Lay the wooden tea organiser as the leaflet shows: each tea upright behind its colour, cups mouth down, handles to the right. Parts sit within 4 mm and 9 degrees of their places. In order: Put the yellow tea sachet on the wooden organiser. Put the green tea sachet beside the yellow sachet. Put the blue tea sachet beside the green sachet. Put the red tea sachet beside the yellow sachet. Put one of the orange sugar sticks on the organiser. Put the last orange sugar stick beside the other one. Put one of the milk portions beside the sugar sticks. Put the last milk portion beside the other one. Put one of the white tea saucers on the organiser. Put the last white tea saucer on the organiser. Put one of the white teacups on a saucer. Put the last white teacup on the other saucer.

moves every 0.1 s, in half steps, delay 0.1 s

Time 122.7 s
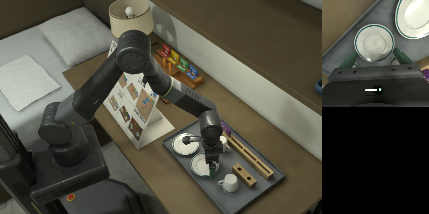C546 R521777434500600500498500600110e465646450

hold
R497498501500500500460
R497498501500500500460
R499498502500500500460
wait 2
R497498501500500500490
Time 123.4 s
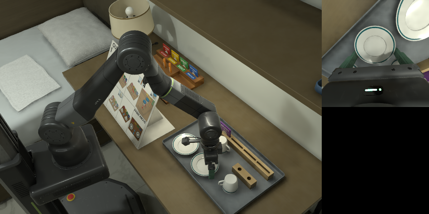C546 R520778434500600499498501600108e465646450

R497498501500500500490
R498498499500500500490
hold
hold
R497498501
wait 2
R498474503
R495452509
R490452531
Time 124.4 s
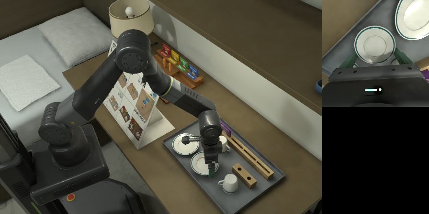C546 R520774434500600500498500600108e464645450

R484466557
R477480586
R473492602500498500500
R472498608
R472498608
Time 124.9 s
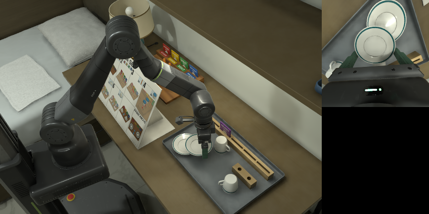C546 R515768454500600499497501600108e457638459

R472498608502498501500
R471498610
R471498610
R472496608501498498500
R473496606
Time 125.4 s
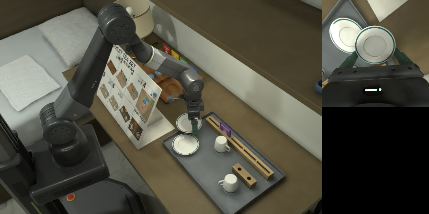C546 R507768486500600499496501600108e450637479

R472498608502498501500
R472498608502498501500
R472498608
R471498605502498501500
R473498606
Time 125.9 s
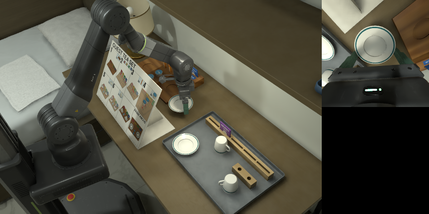C546 R500768513500600499495501600108e444638491

R472498608
R471498605500498500500
R475498594
R479498578
R486504554
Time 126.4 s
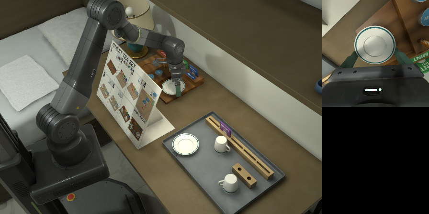C546 R493768541500600499493501600108e438643505

R490508534
R496514516
R497518505
R497514501
R498506499
